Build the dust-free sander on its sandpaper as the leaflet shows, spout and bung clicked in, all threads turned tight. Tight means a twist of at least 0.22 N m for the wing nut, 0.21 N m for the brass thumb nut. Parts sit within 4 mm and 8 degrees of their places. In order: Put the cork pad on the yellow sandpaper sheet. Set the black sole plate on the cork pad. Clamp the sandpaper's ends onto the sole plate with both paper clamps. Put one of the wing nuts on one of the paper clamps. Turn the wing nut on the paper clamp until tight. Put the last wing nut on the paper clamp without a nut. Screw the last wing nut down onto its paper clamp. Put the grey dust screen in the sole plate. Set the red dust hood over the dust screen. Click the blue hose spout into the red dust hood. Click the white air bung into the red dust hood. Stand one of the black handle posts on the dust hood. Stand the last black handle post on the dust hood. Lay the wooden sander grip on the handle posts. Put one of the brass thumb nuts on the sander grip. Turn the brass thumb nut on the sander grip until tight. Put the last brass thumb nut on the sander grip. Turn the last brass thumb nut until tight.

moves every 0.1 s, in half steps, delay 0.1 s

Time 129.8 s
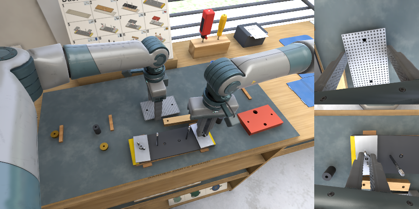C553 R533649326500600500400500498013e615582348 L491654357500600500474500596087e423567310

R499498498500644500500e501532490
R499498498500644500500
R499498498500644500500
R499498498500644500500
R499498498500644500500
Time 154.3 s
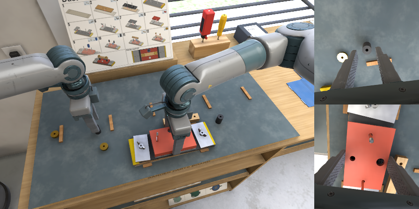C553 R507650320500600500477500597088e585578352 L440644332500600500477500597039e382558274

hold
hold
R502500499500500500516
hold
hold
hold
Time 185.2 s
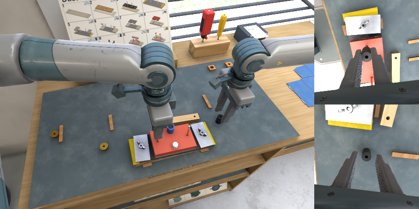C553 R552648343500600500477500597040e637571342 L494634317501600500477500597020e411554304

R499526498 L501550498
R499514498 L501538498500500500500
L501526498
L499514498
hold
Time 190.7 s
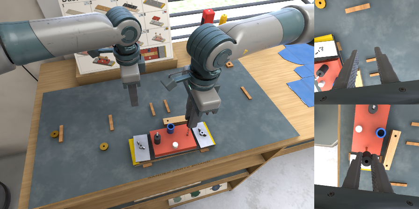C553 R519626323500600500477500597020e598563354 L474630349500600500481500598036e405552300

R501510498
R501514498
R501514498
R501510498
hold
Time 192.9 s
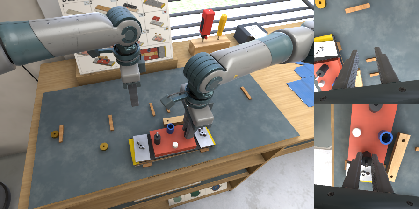C553 R519643323500600500477500597022e599575352 L474630349500600500481500598036e405552300

hold
hold
R501492498
R501480498
R502458499500498500500
R505432497500492500500
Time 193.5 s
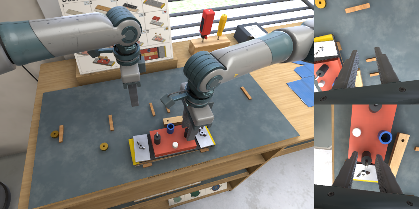C553 R519641323499600500477500597039e599574352 L474630349500600500481500598036e405552300

R514414496500472500500
R529412492500440500500
R544430490501408498500 L507500496
R555460488501386498500e550456499 L522504496
R560486486501372498500 L548514493
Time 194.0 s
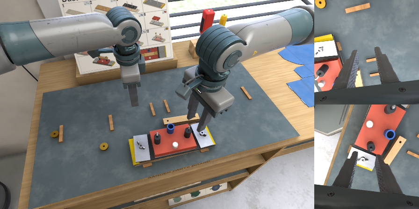C553 R524625322499600500442499582039e602563354 L475630349501600500481500598036e405552300

R564500485500366500500 L580526489e557518541
R564502487498364499503 L614538484e579522553
R564502487498364499500 L642548481
R564502485501364498500 L651552480
R564504485501364498500 L642548481
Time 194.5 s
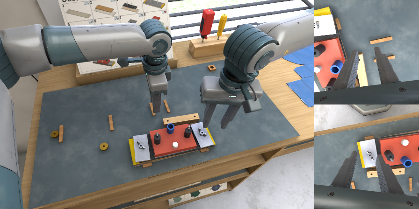C553 R538625320499600500400499496042e615559352 L496638346500600500481500598036e417556308

R562502486501366498500e566490481 L617538483
R560502486501368498500e564488478 L582528488
R554502486500380500500e556486476 L548516491
R541506488498402499500 L522508494
R524506496498438499500
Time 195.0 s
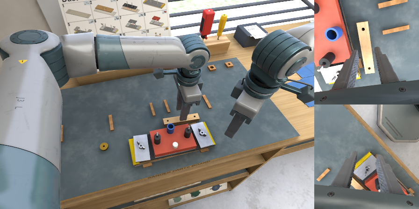C553 R551626317500600500445500416042e628558347 L516645344500600500481500598036e436563317

hold
R502500499501490498500
hold
hold
hold
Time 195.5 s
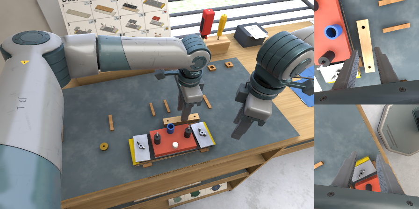C553 R553627317500600499463499407042e632557346 L517645344500600500481500598036e437563317

hold
hold
R497498497 L497498497
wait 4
L499508498
L497520497
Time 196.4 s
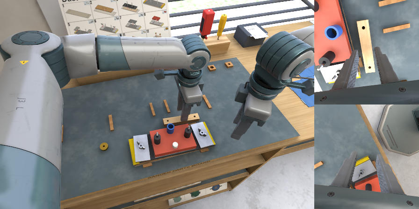C553 R553627317500600499463499407042e632557346 L516645344500600500481500598036e437563317

L497538497
L497548497
L497544497
L499532498500500500500
L499518498
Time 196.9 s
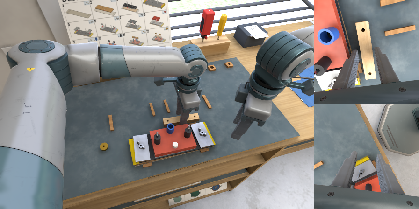C553 R553627317500600499463499407042e632557346 L516653344500600500481500598036e437568316

hold
hold
hold
L499498498500500500478
hold
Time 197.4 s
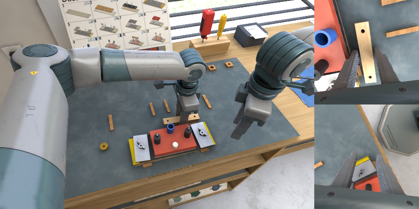C553 R553627317500600499463499407042e632557346 L516655344500600500481500598036e438570316

hold
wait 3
L499484498
L499466498e499476504
L499434498e495458505
L496406493e492438506
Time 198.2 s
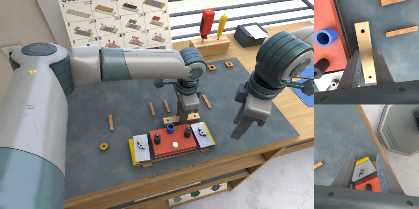C553 R553627317500600499463499407042e632557346 L516653344500600500481500598025e437568316

L485386473500498500500
L468382450500496500500
L452406425498494499500
L444434412498494499500
L451464422
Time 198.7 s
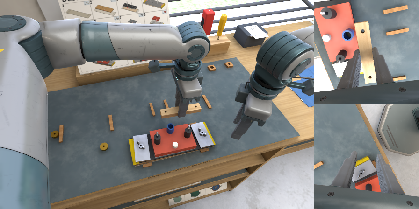C553 R553627317500600499463499407042e632557346 L512632337500600501479499598025e430554315

R499498498 L464478442498496501500
L482490466
hold
hold
hold
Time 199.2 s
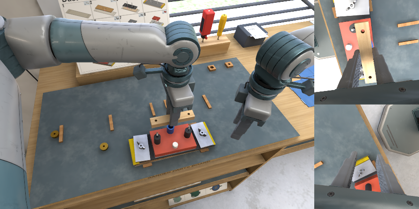C553 R553627317500600499463499407042e632557346 L505627326500600500476500597025e422551311

hold
L498502491
L500504484
L503508476
L504508472
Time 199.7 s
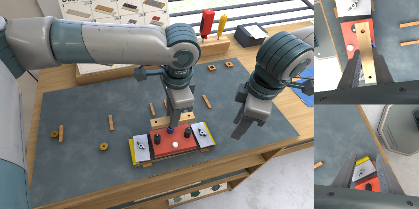C553 R553627317501600499463499407042e632557346 L505627325500600500476500597025e422552311

L504508472
L502504478
hold
L500500494501502498500
L499506496
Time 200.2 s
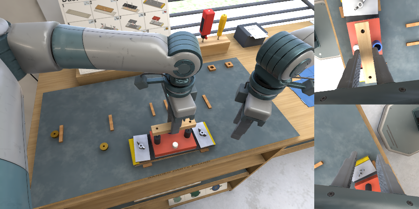C553 R553627317500600499463499407042e632557346 L506629321500600500476500597025e422553311

L499510498
L499514498
L499514498
hold
L499506498
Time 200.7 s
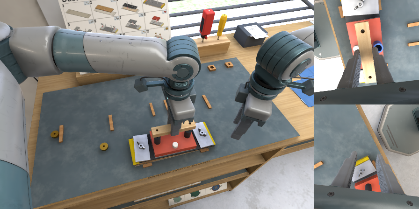C553 R553627317500600499463499407042e632557346 L506632320501600500477500597025e422555311

hold
hold
hold
L499508498
L499520498
L499526498
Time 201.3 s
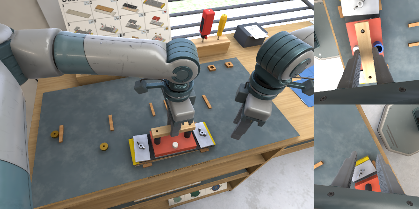C553 R553627317500600499463499407042e632557346 L506633320501600500477500597025e422556311

L498524499
hold
L499506498502500501500
hold
hold
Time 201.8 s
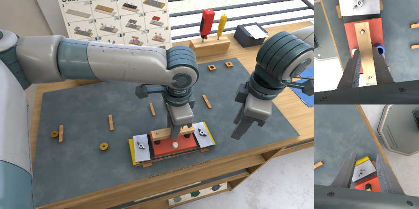C553 R553627317500600499463499407042e632557346 L506637320500600500477500597025e422559311

hold
L499500498500500500518
hold
hold
L501498498
L501490498
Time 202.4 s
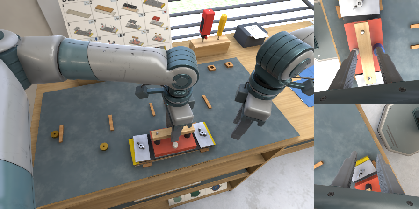C553 R553627317501600499463499407042e632557346 L506637321500600500477500597043e422559311

L501478498
R492498498 L490456499e489466495
R480498497 L473430499
R457498496 L435434503
R427502494500498500500 L391466505500498500500
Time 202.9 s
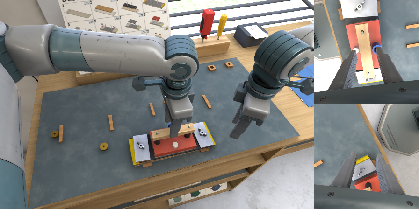C553 R551627317500600499463499407042e630557346 L504629321500600500477500597043e421554310

R395500498 L355504507
R364498497500496500500 L336528508
R345498496 L329540509500498500500
R340498495502496501500 L330542507
R338500494 L332544507
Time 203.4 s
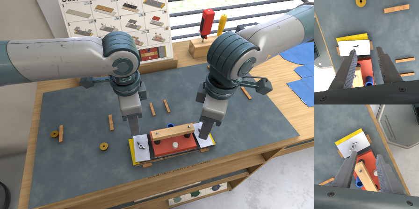C553 R526627317501600499465499406042e605559354 L472631323501600500476500597043e397553293

R337500496501496502500e340500501 L334542508
R335500496 L333544510500498500500e428508393
R337498498501496502500 L333544510
R337496498 L333542512501498502500
R337498498501496504500 L336542508501498502500
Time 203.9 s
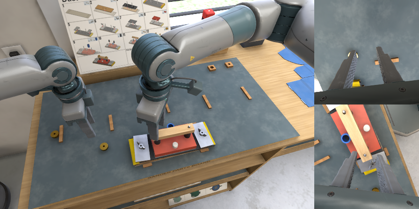C553 R491627316502600499467500406042e569559354 L436641326502600500475501597043e378556268

R341504497 L344540509
R345514498503496505500 L361534509501498502500
R363534499 L388528506
R388560500 L422520505501498502500e494502484
R421582501501498502500 L456510502
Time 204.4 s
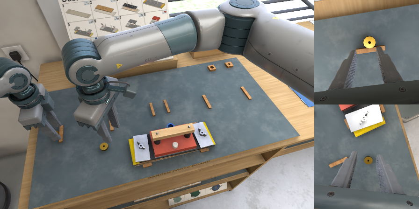C553 R457631316501600499469500405042e540560344 L405649327501600500474501597043e372558253

R452594501 L481502501
R477586502
R494566500
R500542500
hold
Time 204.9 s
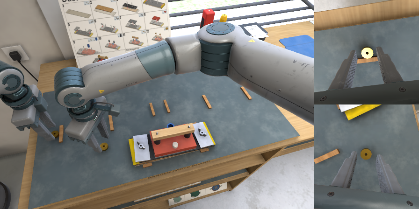C553 R448648316501600499470500405042e530570337 L401650328500600500473500596043e371558252

hold
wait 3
R504498499
R506498502 L506498500
hold
hold
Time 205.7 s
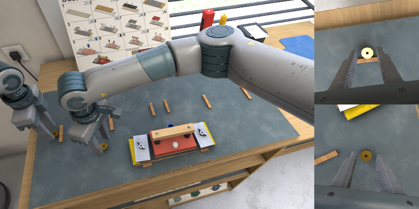C553 R449650316500600500470500405042e531571337 L401650328500600500473500596043e371558252

hold
L502496499
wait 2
R503510497 L502508499
R503520497500502500500 L501518498
R503528497 L501526498
R502526499 L501524498
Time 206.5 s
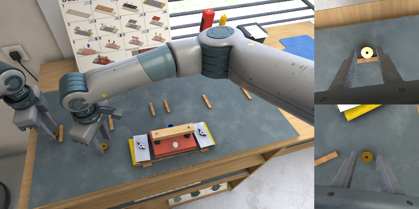C553 R449652316500600500470500405042e531572337 L402652328500600500473500596043e372559252

R502518499 L502516499
hold
L502500499
hold
R502498499502500501473 L502498499500500500472
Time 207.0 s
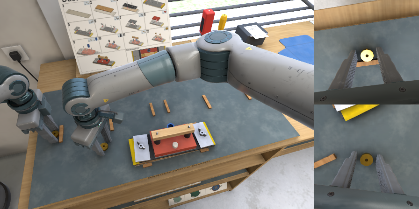C553 R449655316500600500469500405042e531574336 L402655328500600500473500596043e372560253

hold
hold
hold
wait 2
R502486499
R502472499
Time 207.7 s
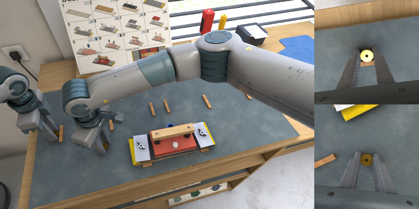C553 R449655316500600500469500405026e531574336 L402655328500600500473500596026e372560253

R502444499
R506420500
R521398500500498500500
R541390501498494499500
R581408508498486499500e565458543
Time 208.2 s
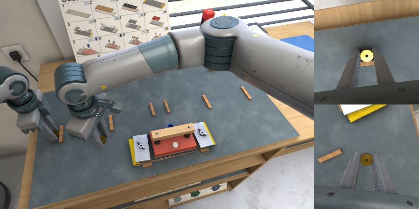C553 R450641316500600501470501405026e532567338 L402655328500600500473500596026e372560253

R617434512498480499500e599468555
R645458515500476500500e621484557
R657468517501474498500e636482555
R660476515499472498500
R660478513499472498500
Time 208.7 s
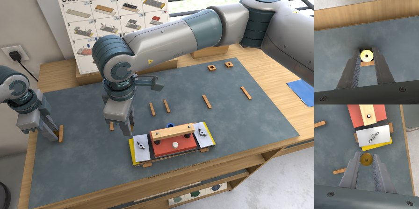C553 R476629319499600501485501401026e553559349 L402655328500600500473500596026e372560253

R658478513499472498500
R654478514499474498500
R638484511499478498500
R616492509499482498500
R576506504499488498500
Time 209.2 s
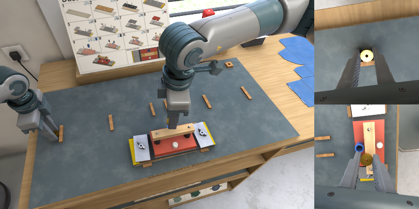C553 R507625323499600500504500400026e584556355 L402655328500600500473500596026e372560253

R541518503
R515518500
R506510500
hold
hold
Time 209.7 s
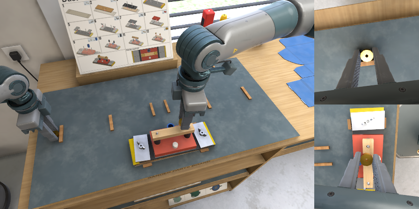C553 R514627323500600500508500400026e593557355 L402655328500600500473500596026e372560253

hold
hold
R509502498
R515504498
R523508498502498501500
R528508497
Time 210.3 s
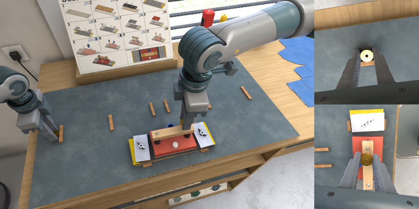C553 R516628323500600500508500400026e594558355 L402655328500600500473500596026e372560253

R525508499
R521504500500500500500
R513502499
hold
R503504497
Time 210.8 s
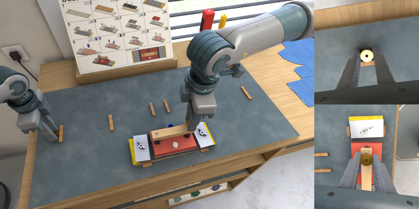C553 R520629323500600500508500400026e598559355 L402655328500600500473500596026e372560253

R502508499
R502512499
R502512499
hold
hold
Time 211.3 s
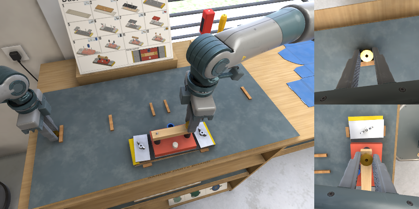C553 R520632323500600500508500400026e598560355 L402655328500600500473500596026e372560253

hold
R503502497500548500500
R503502497500596500500
R501502496500630500500
R501502496500640500500e501520498
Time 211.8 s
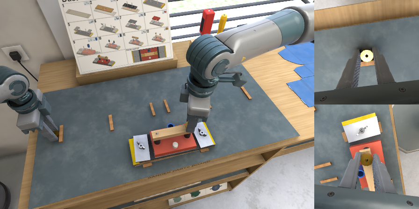C553 R520632323500600500476500403025e598561354 L402655328500600500473500596026e372560253

R501502496500644500500
R501502496500644500500
R501502496500646500500
R501502498500646500500
R501502498500646500500e499520498
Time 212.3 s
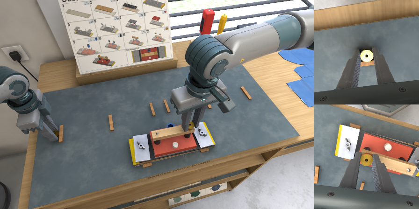C553 R519632323500600500404500473025e598566354 L402655328500600500473500596026e372560253

R501502498500644500500
R501502498500644500500
R501502498500644500500
R500502500500646500500
R502502501500646500500
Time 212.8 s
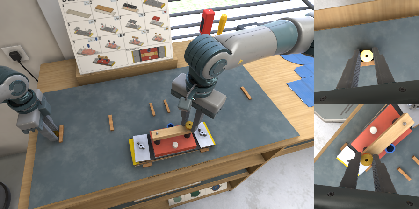C553 R519632323500600500430500571025e598570353 L402655328500600500473500596026e372560253

R502502501500646500500
R502502501500644500500
R502502501500644500500
R502502501500646500500e502524494
R504502499500646500500
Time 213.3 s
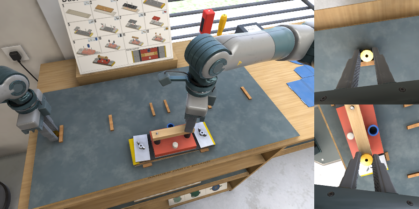C553 R519632323500600500528500596025e598576352 L402655328500600500473500596026e372560253

R504502499500646500500
R504502499500644500500
R504502499500644500500
R504502499500646500500
R505502497500646500500
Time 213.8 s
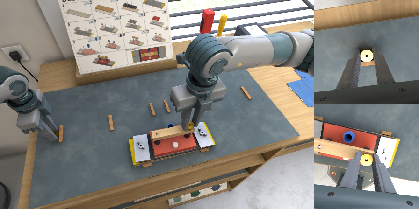C553 R519632324500600500598500522025e598581351 L402655328500600500473500596026e372560253

R505502497500642500500e498528491
R505502497500606500500
R502502499500562500512
R502502499
hold
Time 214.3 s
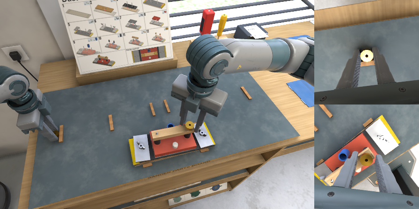C553 R520632324500600500584500446037e598586349 L402655328500600500473500596026e372560253

hold
R502498499500496500500
R501498498500458500500e507442519
R501498498500410500500e511376534
R502498499500376500500e512368532
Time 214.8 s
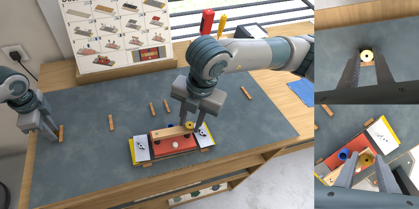C553 R519632324500600500590500456037e598585350 L402655328500600500473500596026e372560253

R502498499499362502500
R503498497498358501500e504452507
R501498498498356501500
R501498498500356500500
R501498496500356500500e497480503
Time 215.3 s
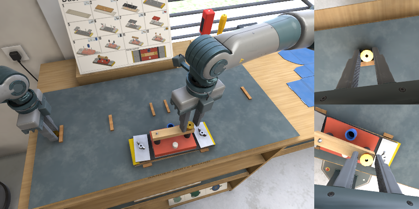C553 R519632324500600500584500554037e599566354 L402655328500600500473500596026e372560253

R501498496500356500500
R503498497500356500500
R503498497500356500500e497478503
R503498497500356500500
R502498499500356500500
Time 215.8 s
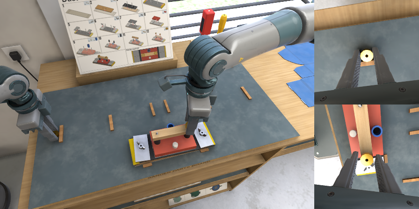C553 R519632323501600500493500600037e598562355 L402655328500600500473500596026e372560253

R502498499500356500500
R505498497500356500500
R505498497498358499500e501478502
R504498499498358499500
R502498499500356500500
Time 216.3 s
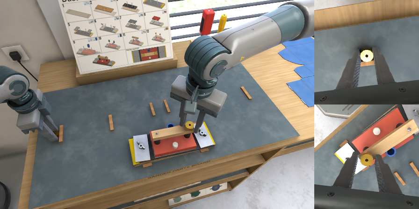C553 R519632323501600500410501543037e597558355 L402655328500600500473500596026e372560253

R502498499500356500500
R502498499500356500500
R504500499500356500500e502484501
R502500499500356500500
R502498501500356500500
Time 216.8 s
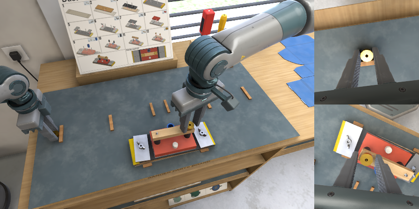C553 R519632323500600500419501441037e597554355 L402655328500600500473500596026e372560253

R502500499500358500500e498480501
R502498501500358500500e496466501
R502498499500390500500
R502496499500436500478
hold
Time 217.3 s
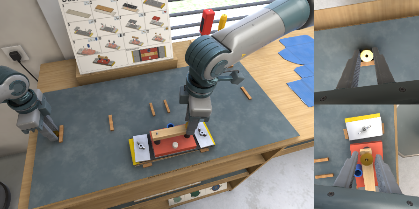C553 R519632323500600500502500400037e596548355 L402655328500600500473500596026e372560253

hold
hold
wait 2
R502498499500548500500
R502498499500594500500
R502498499500630500500e498510499
